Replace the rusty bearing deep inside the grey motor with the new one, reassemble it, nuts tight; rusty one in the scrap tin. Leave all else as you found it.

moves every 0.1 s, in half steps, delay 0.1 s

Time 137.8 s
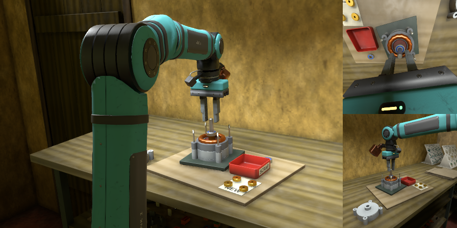C515 R527590560500600500415500553028

R500532497
R500518497
hold
hold
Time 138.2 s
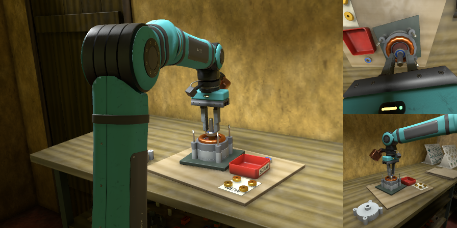C515 R527596559500600500415500553028

hold
hold
R499498498500500500472
hold
hold
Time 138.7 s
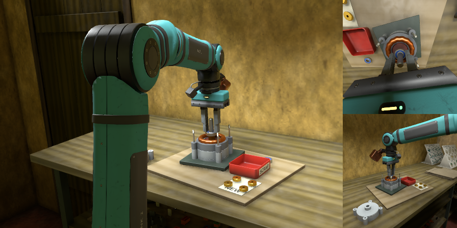C515 R527596559500600500415500553024

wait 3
R500494497
R500492497
R500486497
R499480498
R499470498
R500456497
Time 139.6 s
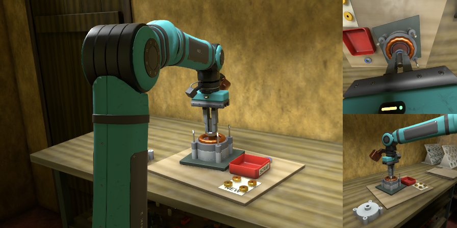C515 R527595560500600500415500553013

R500434497
R500424497
R500414497
R500414497
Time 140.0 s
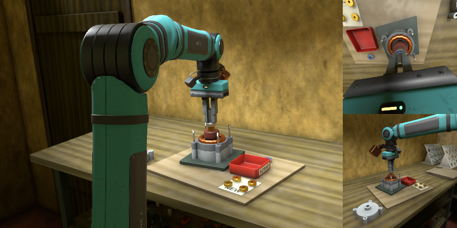C515 R527586560500600500415500553013

R500434497
hold
hold
hold
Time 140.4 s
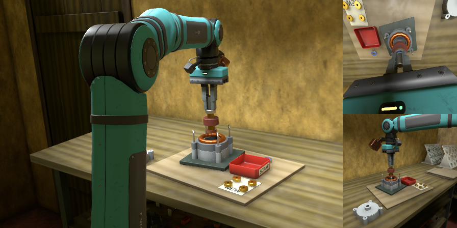C515 R527577559500600500415500553013

hold
R499518498
R499544498
R499568498
R500576497
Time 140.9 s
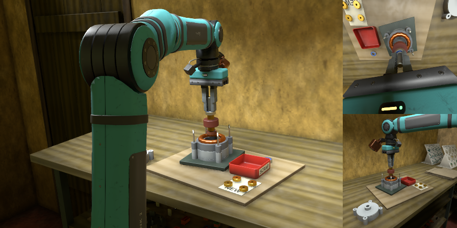C515 R526582560500600500415500553013

R500566497
R500552497
R500534497
R500522497
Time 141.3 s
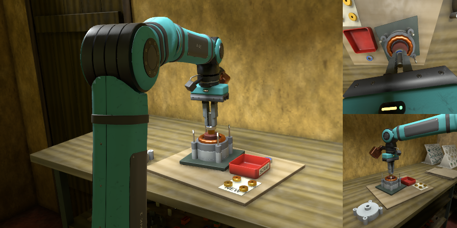C515 R527592560500600500415500553013

R500516497
R500516497
R500518497
R499526498
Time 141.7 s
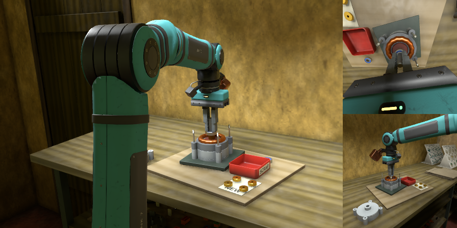C515 R527595559500600500415500553013

R500534500
R500540500
hold
hold
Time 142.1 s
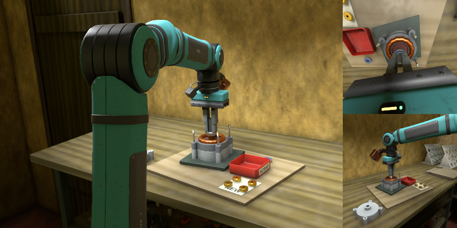C515 R527596559500600501415500553013

hold
R500522500
R499508498
R499498498
R500488497
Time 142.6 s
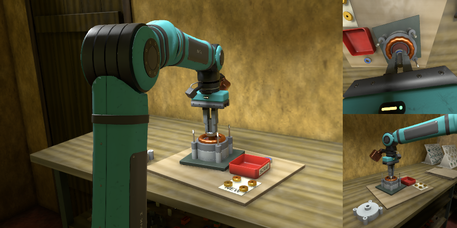C515 R527596560500600500415500553013

R500482497
R500476497
R500466497
R499452496
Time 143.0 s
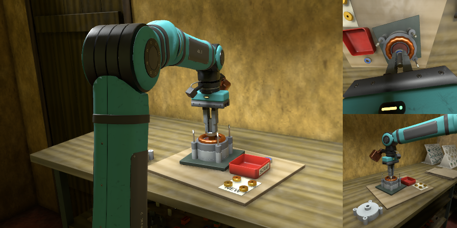C515 R527596560500600500415500553013

R499430496
R500418497
R500416500
R500418500
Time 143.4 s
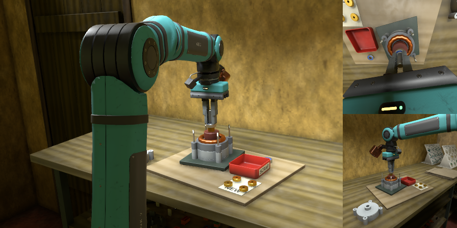C515 R526587559500600500415500553013

R499438498
R500462497
hold
R500492497
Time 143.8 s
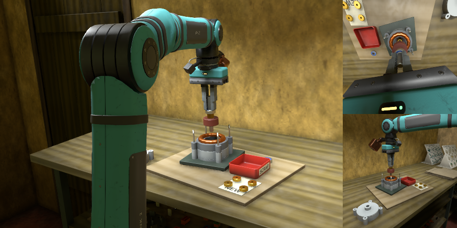C515 R527577560500600500415500553013

hold
hold
R484476500
R464462505
R430458514
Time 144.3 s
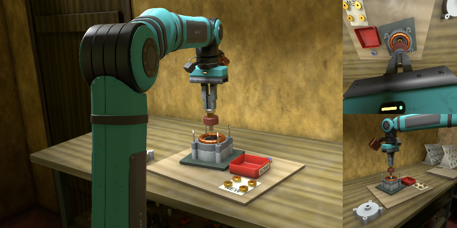C515 R526576560500600500415500553013

R396468521
R374482525
R362490527
R359498527
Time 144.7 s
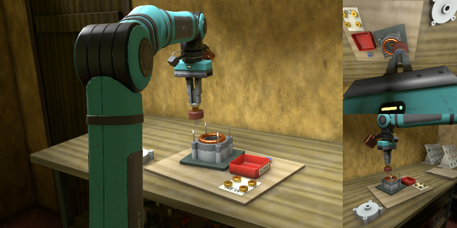C515 R510572563500600500415500553013

R359502527
R359510527
R359516527
R361528526
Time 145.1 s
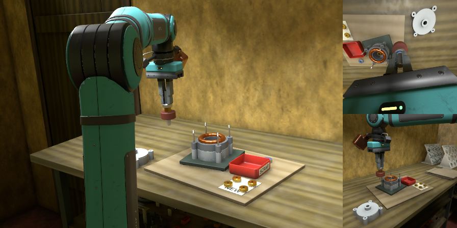C515 R487573568500600500415500553013

R368540525
R385554520
R408564516
R440562510
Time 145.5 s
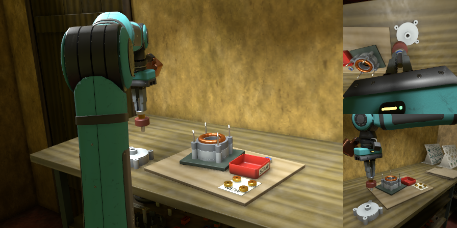C515 R467580572500600500415500553013

R467554505
R486536502
R496520498
hold
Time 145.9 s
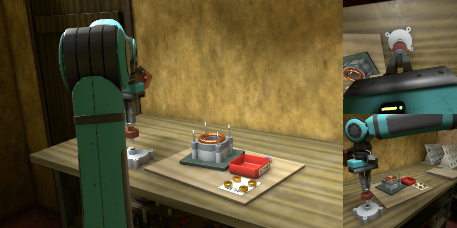C515 R461588574500600500415500553013

R500498497
hold
hold
R499502496
R499508496
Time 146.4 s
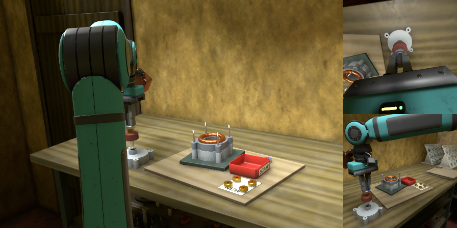C515 R461590574500600500415500553013

R499518496
R499526496
R499532496
R500532497
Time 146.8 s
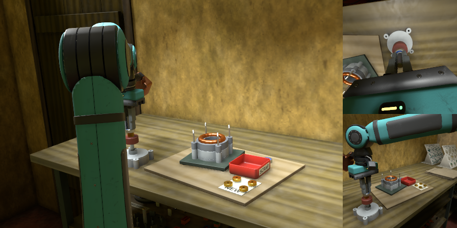C515 R461594573500600500415500553013

R500526497
R502520496
hold
R500502497
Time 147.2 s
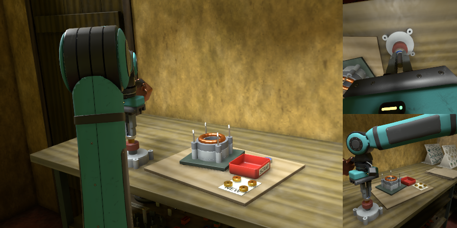C515 R461599573500600500415500553013

hold
hold
R502500499500500500515
hold
hold
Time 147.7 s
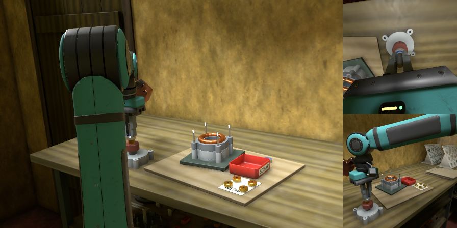C515 R461599573500600500415500553028

hold
R500488497
R500468497
R503440497500500500540
R507410496500500500540
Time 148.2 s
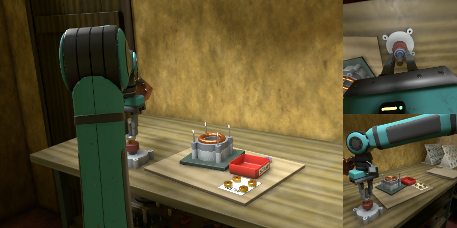C515 R461595573500600500415500553037

R533406490500500500540
R572422482500500500540
R608450475500500500525
R630474472
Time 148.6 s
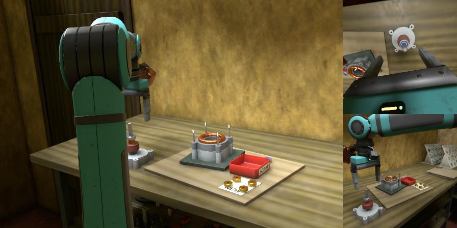C515 R470583571500600500415500553101

R637488468
R640496469
R641502467
R641506467
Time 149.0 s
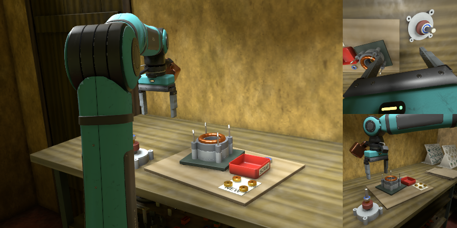C515 R489582568500600500415500553101

R641512467502498499500
R640516469
R633524469
R620534473
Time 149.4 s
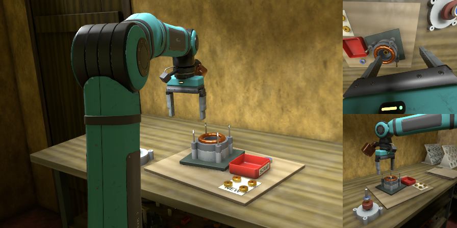C515 R511584563499600500415499553101

R595542478
R563542485
R535536491
R516524494
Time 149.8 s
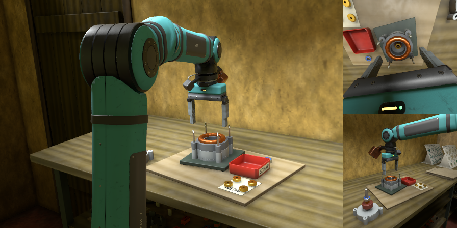C515 R526592560500600500415499552101

hold
hold
hold
R499500498
